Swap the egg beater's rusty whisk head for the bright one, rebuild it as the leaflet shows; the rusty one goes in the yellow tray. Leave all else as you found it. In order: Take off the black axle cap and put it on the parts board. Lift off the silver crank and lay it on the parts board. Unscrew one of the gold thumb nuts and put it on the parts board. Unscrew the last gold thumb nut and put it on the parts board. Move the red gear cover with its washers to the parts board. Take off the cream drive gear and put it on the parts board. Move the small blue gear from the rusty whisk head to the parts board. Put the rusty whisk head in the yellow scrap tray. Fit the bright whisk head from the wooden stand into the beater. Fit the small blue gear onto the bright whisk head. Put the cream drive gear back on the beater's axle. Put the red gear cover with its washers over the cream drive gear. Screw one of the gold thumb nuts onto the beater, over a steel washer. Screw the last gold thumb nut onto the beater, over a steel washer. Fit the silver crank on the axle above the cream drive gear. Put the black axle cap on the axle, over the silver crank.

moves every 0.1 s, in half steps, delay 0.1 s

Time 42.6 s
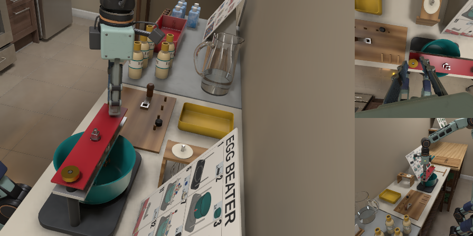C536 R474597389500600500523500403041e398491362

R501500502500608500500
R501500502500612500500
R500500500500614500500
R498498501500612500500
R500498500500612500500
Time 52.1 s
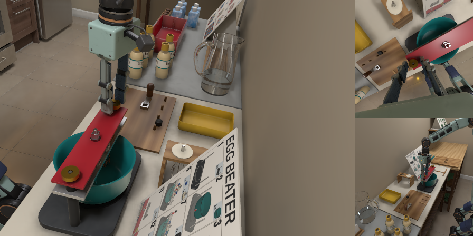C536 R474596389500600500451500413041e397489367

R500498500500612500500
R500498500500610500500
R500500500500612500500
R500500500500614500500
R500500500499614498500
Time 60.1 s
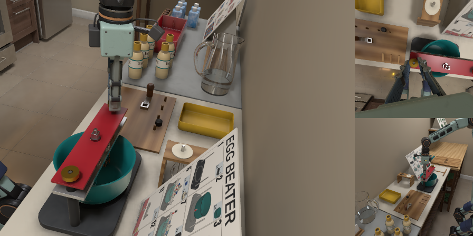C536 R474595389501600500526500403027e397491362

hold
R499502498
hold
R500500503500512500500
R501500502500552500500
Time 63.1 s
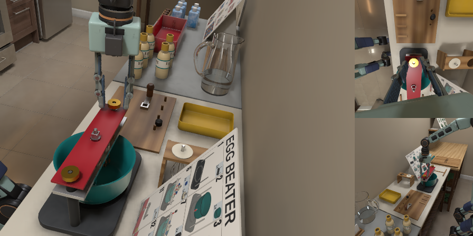C536 R474596389500600500600500490041e395487389

R500500500500612500500
R500500500500612500500
R500500500500612500500
R500500500500604500500
R500500500500578500500
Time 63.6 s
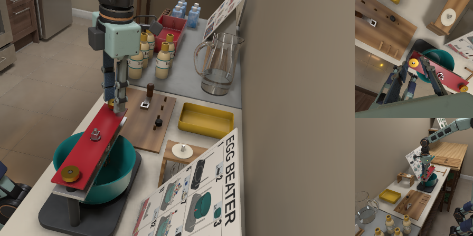C536 R474596389500600500542500409041e395487394

R500500500500554500500
R500502500500542500500
R498502501500540500500e502508543
R500502500500538500500e504520580
R501498504499528498500e502520574
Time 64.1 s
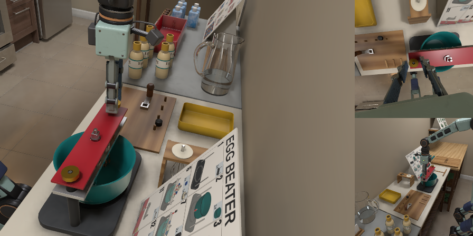C536 R474596388500600500497500400041e395488399

R501498502499512498500
hold
R500500497
R500500500500500500460
hold
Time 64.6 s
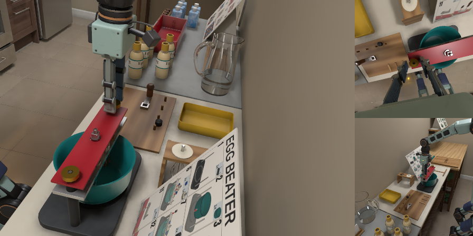C536 R474596389500600500484500401041e395491408

hold
hold
hold
hold
hold
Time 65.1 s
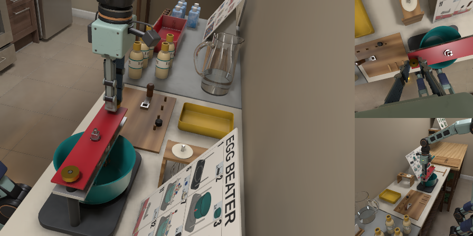C536 R474596389500600500484500401029e395491408

R500500500500472500500
R500500500500426500500
R500500500500396500500
R500500500498388501500
R500500500498388501500
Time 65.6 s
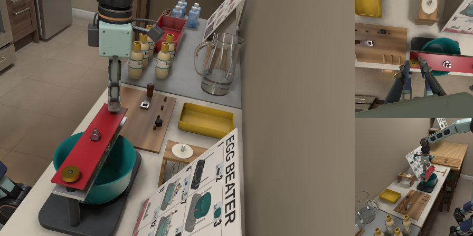C536 R474596389500600500539500408029e395489403

R500500500500388500500
R500500500500388500500
R500500500500388500500
R500500500500388500500
R500500500500388500500
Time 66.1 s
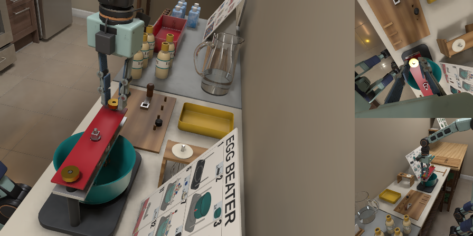C536 R474596389500600500599500488029e395488396

R500500500500388500500
R500500500500388500500
R500500500500390500500
R499500498500388500500
R499500498500388500500
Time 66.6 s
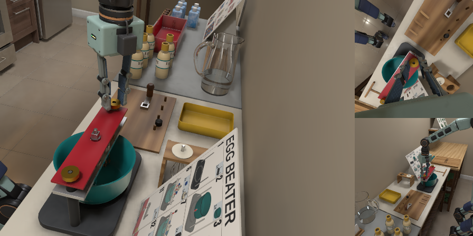C536 R474596389500600500560500580029e395487390

R499500498498386501500
R499500498498388501500
R499500498500390500500
R499500498500388500500
R499500498497386500500e498500491
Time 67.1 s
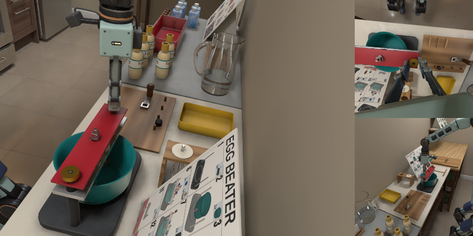C536 R474596389500600501460499592029e395487385

R499500498497388500500
R499500498497388500500
R499500498500390500500
R500500497500390500500
R500500497500388500500
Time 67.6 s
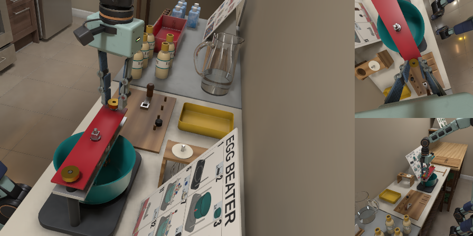C536 R474595389500600500401500512029e395487382

R500500497499388498500
R500500497499388498500
R500500497498388501500
R500502497498388501500
R500502497500386500500
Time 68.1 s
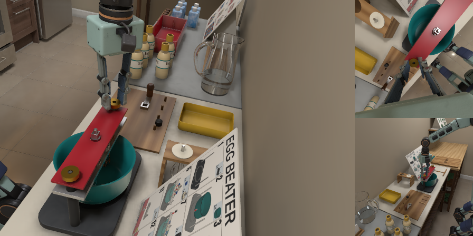C536 R474595389500600500440500420029e395487377

R500502497500408500500
R500502497500438500500
R499502498500454500500
R499502498500458500500e504504476
R499504498498460501500e510514440
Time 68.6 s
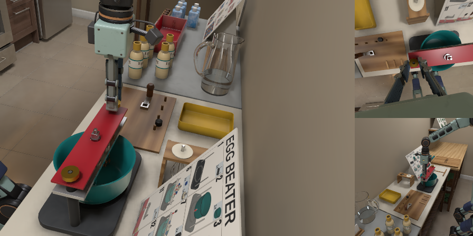C536 R474595389500600500505500400029e396488372

R500502497498464501500e513524419
R500500497500480500500e509520438
R500496497
R500496497500500500500
hold
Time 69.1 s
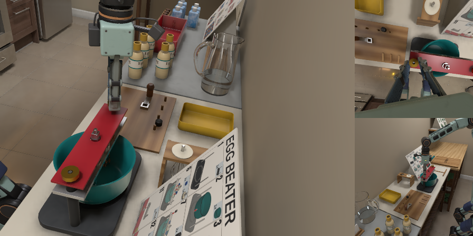C536 R474595389500600500526500403029e397491360

hold
R499484498e498502488
R500470500500508500500e496502485
R501466504500528500500e494496499
R503472513500550500500e497492518
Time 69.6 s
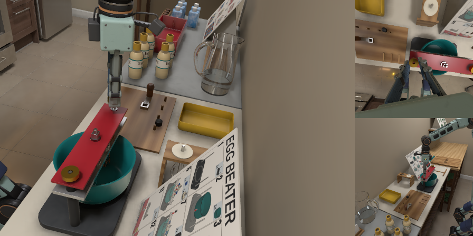C536 R474590389501600500522500402029e396491359

R507480518500574500500
R507490521500588500500
R508498522500594500500e503494539
R508500522502596499500
R508502522502596499500
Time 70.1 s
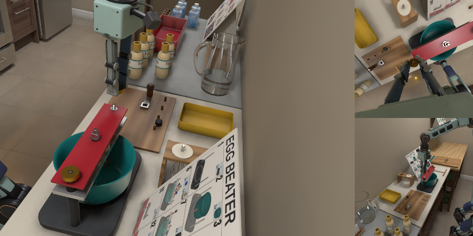C536 R475587393500600500457500410029e396489366

R507502521500596500500
R508502522500596500500
R508502522499594498500
R508502522499596498500
R508502522502598499500
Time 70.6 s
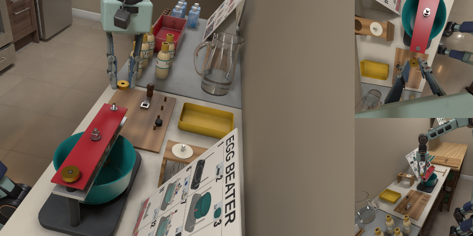C536 R477588399500600500403500477029e398489373

R508504522502596499500
R507502521502596499500
R506504523500596500500
R508506522500596500500
R508510522500598500500
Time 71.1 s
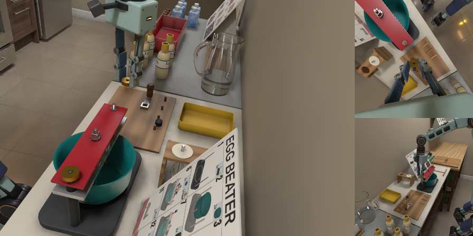C536 R479589405500600500422500563029e400489380

R507514521502596499500
R507520521502594499500
R505530519500588500500
R506548513500562500500
R504566507502536499500
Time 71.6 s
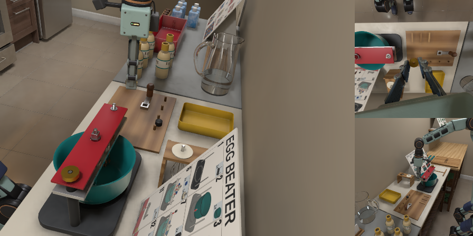C536 R481595411500600500504500600029e404492388

R503590503502518499500
R501604502
R500610500
R500600500499500498500
R500580500
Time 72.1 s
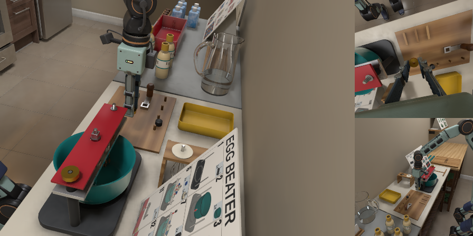C536 R481618412500600500515500599029e412498389

R500556500
R499536498
R500522500
R500510500
R500504500
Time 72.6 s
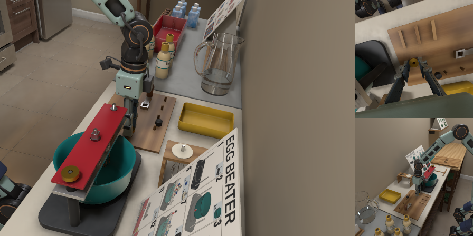C536 R481633412500600500516500599029e419504391

hold
hold
R500500500500500500515
hold
hold
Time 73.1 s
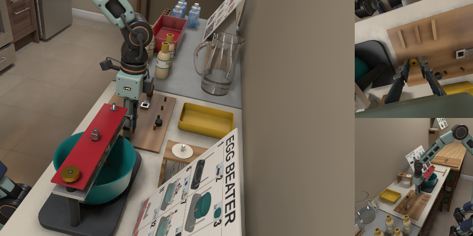C536 R481633412500600500516500599036e419505391

R500500500
R500494500
R500480500
R500456500
R500428500
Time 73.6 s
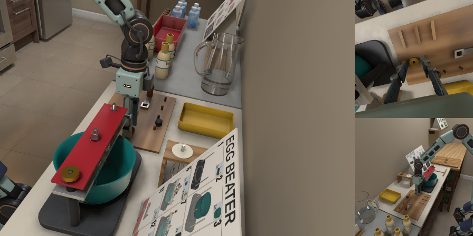C536 R481629412501600500516500599044e416502390

R500406500
R500398500
R500394500501502502500
R499396498500504503500
R497406487498518501500
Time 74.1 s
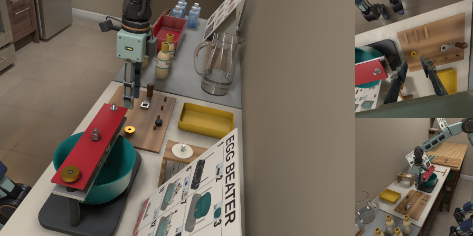C536 R481604412501600500516500599044e407494389

R492430468500540500500
R488454448501562502500
R485474432501582502500
R484490427501590502500
R486494426500592500500
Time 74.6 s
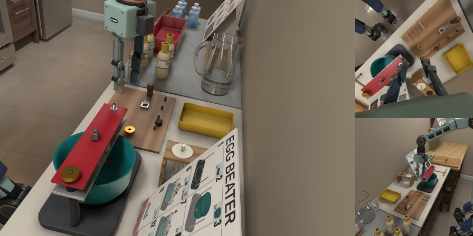C536 R479590399500600500564500577044e398488387

R486494426500590500500
R483494426500592500500
R483494426500592500500
R484494427498590501500
R484494425498592501500
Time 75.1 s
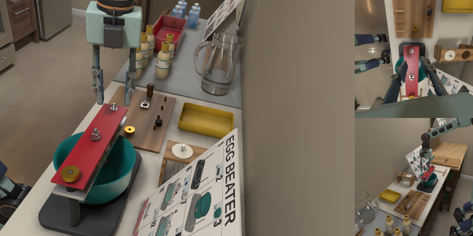C536 R474588377500600500600500493044e393485384

R484494427500592500500
R483494426500592500500
R484494427500590500500
R484494425500592500500
R483494426500592500500
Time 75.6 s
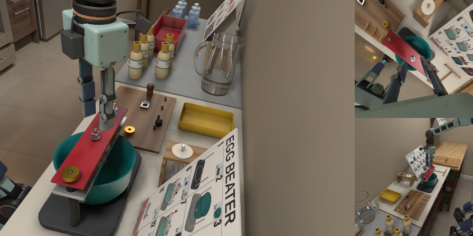C536 R470586357500600500560500420044e391485382

R484494425500592500500
R486494426498592501500
R485498432498586501500
R485506435500580500500
R489516449500562500500
